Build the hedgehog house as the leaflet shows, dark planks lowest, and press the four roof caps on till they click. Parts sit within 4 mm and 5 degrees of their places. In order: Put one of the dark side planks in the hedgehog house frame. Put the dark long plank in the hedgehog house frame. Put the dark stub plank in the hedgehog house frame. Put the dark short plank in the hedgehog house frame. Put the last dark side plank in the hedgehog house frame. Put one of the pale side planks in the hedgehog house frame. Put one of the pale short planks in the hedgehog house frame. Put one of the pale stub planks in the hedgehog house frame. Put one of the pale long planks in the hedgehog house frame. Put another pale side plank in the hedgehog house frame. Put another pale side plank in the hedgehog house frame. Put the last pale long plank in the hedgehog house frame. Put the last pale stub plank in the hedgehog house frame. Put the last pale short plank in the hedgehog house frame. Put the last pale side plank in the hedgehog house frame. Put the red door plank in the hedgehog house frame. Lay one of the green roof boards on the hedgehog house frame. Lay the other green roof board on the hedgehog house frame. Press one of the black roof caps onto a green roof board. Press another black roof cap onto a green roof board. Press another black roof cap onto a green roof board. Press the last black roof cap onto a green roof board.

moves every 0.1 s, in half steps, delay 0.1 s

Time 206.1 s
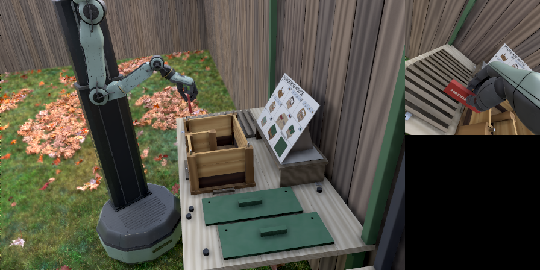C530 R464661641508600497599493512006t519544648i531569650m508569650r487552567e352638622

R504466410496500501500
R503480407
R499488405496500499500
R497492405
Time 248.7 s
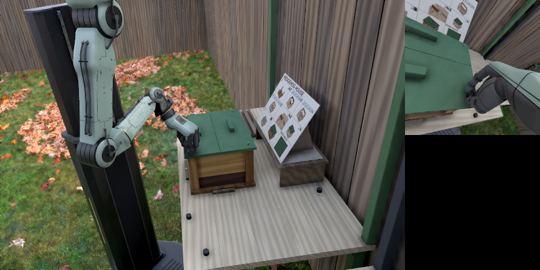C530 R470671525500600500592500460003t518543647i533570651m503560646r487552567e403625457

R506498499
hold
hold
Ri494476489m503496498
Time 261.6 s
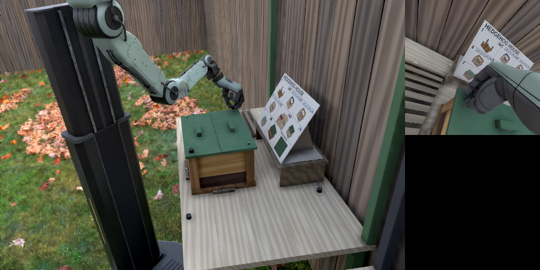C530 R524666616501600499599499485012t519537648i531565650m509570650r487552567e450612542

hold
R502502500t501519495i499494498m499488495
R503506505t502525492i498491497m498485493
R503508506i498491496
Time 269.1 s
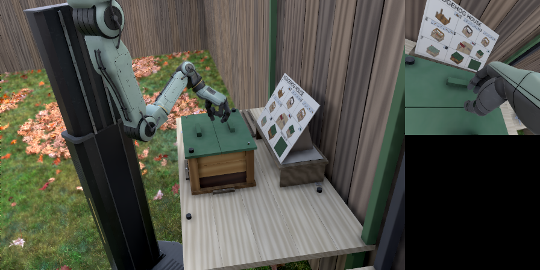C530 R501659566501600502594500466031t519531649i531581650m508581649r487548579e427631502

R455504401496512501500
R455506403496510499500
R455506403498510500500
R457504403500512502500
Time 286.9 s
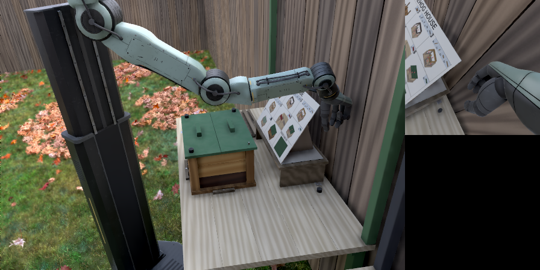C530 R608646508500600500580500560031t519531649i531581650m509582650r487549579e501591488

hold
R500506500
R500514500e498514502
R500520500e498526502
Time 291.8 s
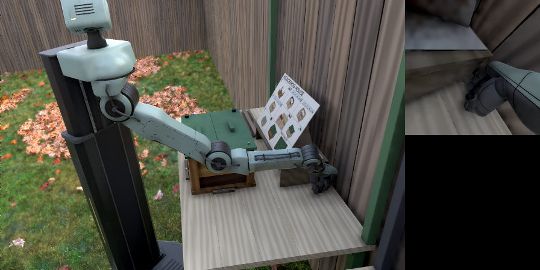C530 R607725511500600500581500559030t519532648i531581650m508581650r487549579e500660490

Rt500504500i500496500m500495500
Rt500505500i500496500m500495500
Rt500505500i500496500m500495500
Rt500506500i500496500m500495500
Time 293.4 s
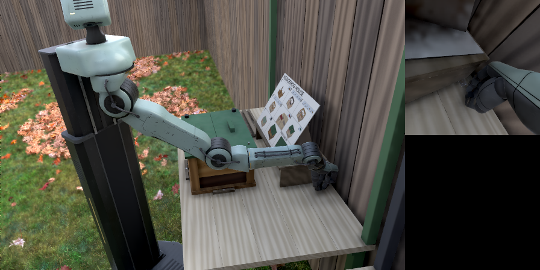C530 R607720511500600500581500559012t519539649i531571650m508569650r487549573e500657490

R500456500e498462500
R500462500r500501497e500462500
R500462500e500462500
R500464500e500462500
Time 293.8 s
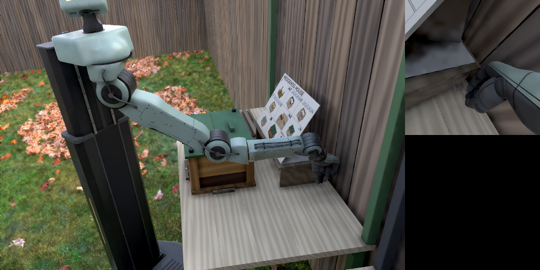C530 R607710511500600500581500559012t519539649i531571650m508569650r487550569e499648490

R500462500r500502498e500462500
R500464500e500462500
R500464500e500462500
R500464500e498464500
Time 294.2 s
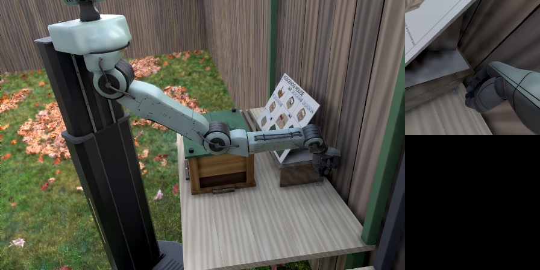C530 R607702511500600500581500559012t519539649i531571650m508569650r487552567e500640490

R500464500e498464500
R500464500e498464500
R500464500e498464500
R500464500e498464500
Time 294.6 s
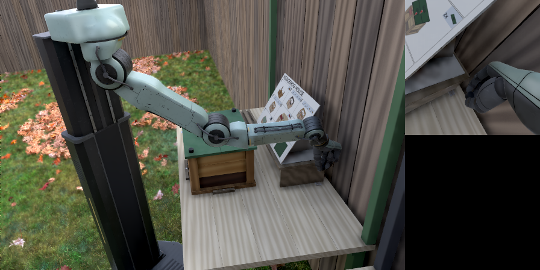C530 R607693511500600500581500559012t519539649i531571650m508569650r487552567e500630490

R500468500e500464500
R500478500e500464500
Re500478500
hold
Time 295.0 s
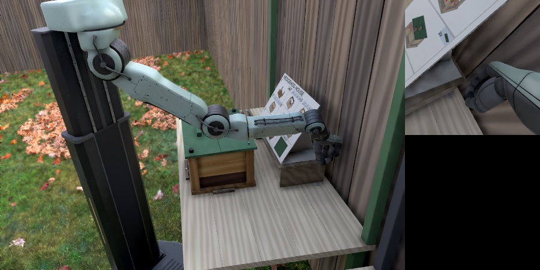C530 R607688511500600500581500559012t519539649i531571650m508569650r487552567e500624490

R498500500
hold
hold
R480492495
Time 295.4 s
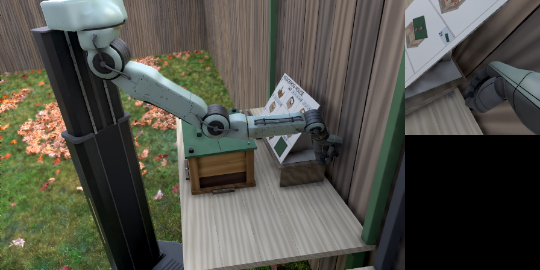C530 R607688511500600500581500559012t519539649i531571650m508569650r487552567e500623490

R461486491
R445484486
R439480486
R437480487
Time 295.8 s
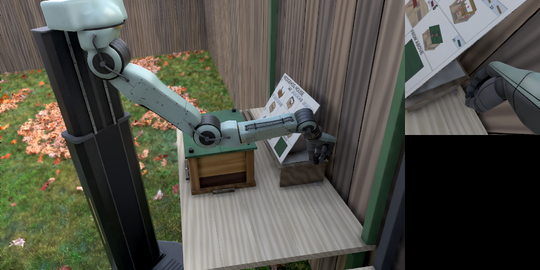C530 R596684509501600500581500559012t519539649i531571650m508569650r487552567e488635489

R429478490
R420474491
R414472496
R407468503
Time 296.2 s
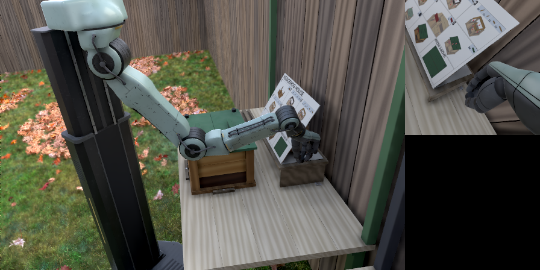C530 R579679507501600500581499559012t519539649i531571650m508569650r487552567e474646488

R405468513
R408468524
R412468534t501517495m500493497
R415468543
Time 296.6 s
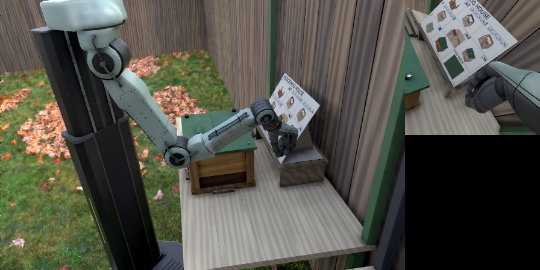C530 R561672511501600500581499559012t519539649i531571650m508569650r487552567e463652489

R418468551
R421470558
R429476559
R435484560
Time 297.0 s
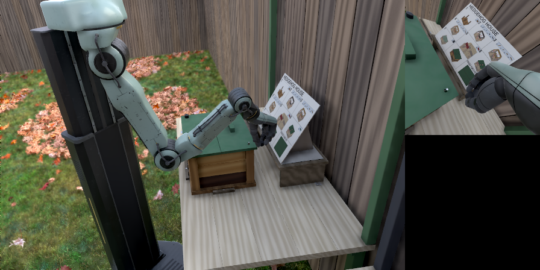C530 R543665522501600500581499559012t519539649i531571650m508569650r487552567e452657493

R449498547
R465512532
R483514518
R495506505
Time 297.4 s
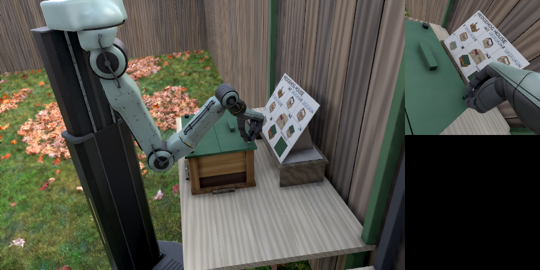C530 R533666532500600500581500559012t519539649i531571650m508569650r487552567e444659495

hold
hold
R502502500
R502506500502498500500t502524492i497487495m499489495
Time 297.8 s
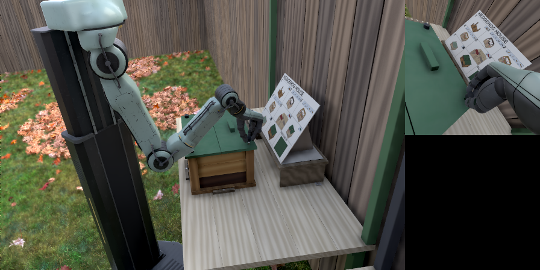C530 R533666532500600500581500559012t519539649i531571650m508569650r487552567e444659495

R502510498t502526491i497486495m499488495
R500512498
R500512500t503526491
R500512500i498486495
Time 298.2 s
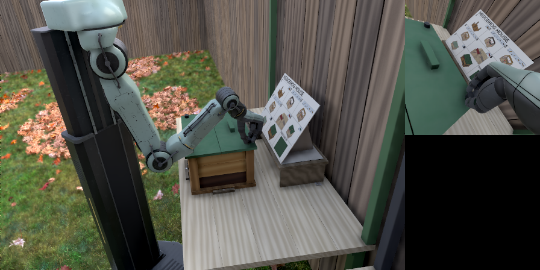C530 R534669532500600501580500560011t519539649i531571650m507568650r487552567e442659495

hold
R500502500
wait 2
Rt503531488i496484494m500486493
R500502500t505540482i495479491m499482490
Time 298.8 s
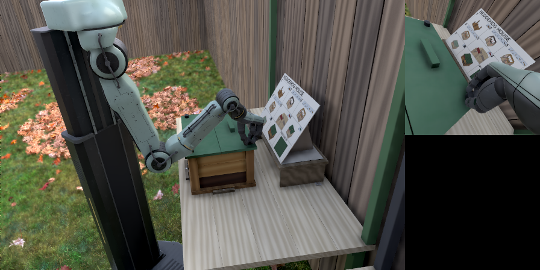C530 R534670532500600501580500560011t519539649i531570650m507568650r487552567e442659495

R500506500t505542481i496478491m499481490
R500510500i497477490
R500512500
R500516500i494479491
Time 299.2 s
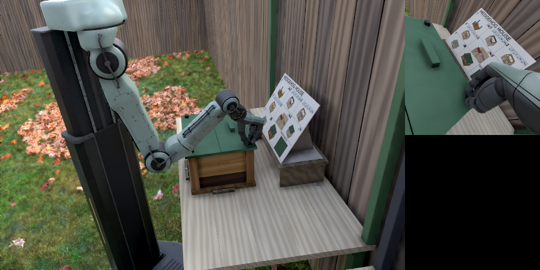C530 R534670532500600501580499560010t519540649i532569650m508568650r487552567e441659495

R500520500
R500524500
R500528500t506543480i497480492m498481490
R500532500
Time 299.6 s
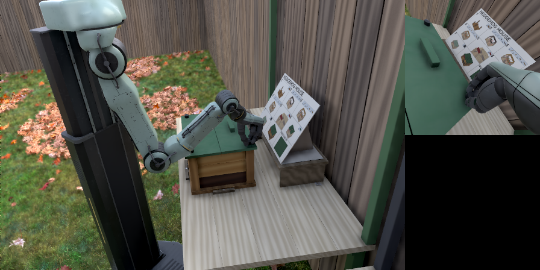C530 R534671532501600501580499560011t518539649i530570650m509568650r487552567e441659494

R500536500498500502500
R498542502
R498546502
R506504503500500502500
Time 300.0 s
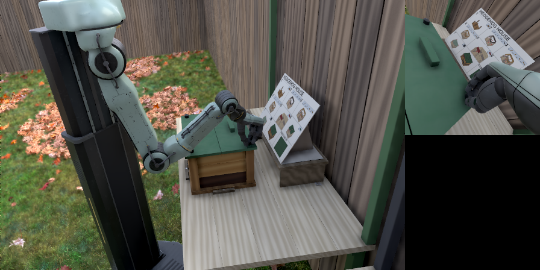C530 R534671531502600500580498559010t520540649i533570650m511569650r487552567e441659494

hold
hold
hold
hold
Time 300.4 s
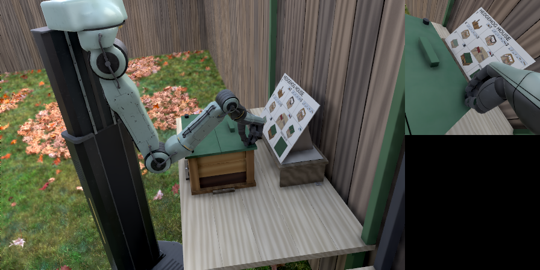C530 R534671532501600500580499559011t520539649i533569650m511568650r487552567e441660495

hold
R504502503
R504500503
R504498503
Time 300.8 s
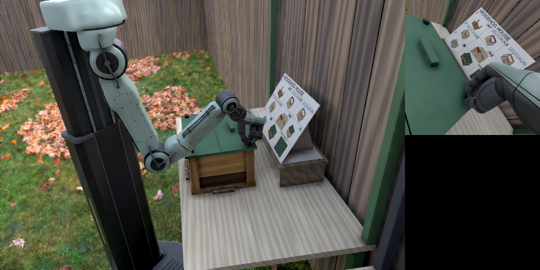C530 R534671532501600500580499559011t520539649i533569650m511568650r487552567e441660495

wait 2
R504500503t502523492i496490496m497490495
Rt501500500i500499500m500499500
R504502501t500499500i500501500m500501500
R504502501m501501500
Rt500501500i500501500m501502500
Rt500501499i500501500
